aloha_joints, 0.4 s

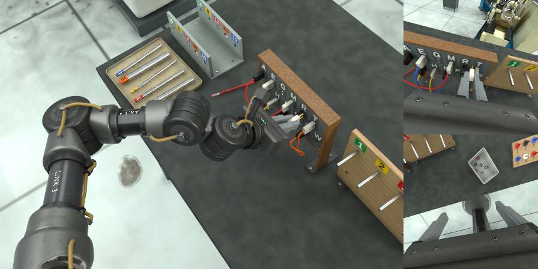R joints 149 -8 -133 98 -28 51 -157, 456 11 392, 0 0 -100, 0 -100 0, 110. L joints 41 69 -42 116 -42 -44 -75, 602 446 216, 84 5 -55, 7 -100 1, 9. Torso joints 813. Base. Camera 271 56 1037, 15 49 -86, 87 -48 -12
[0.712, 1.207, -0.726, 2.028, -0.725, -0.776, -1.312, 0.08, 2.598, -0.146, -2.316, 1.716, -0.487, 0.885, -2.739, 1.00, 0.813, 0.000, 0.000, 0.000]

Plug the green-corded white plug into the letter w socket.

[0.701, 1.100, -0.784, 2.029, -0.664, -0.896, -1.360, 0.00, 2.598, -0.146, -2.315, 1.718, -0.487, 0.884, -2.737, 1.00, 0.814, 0.000, 0.000, 0.000]
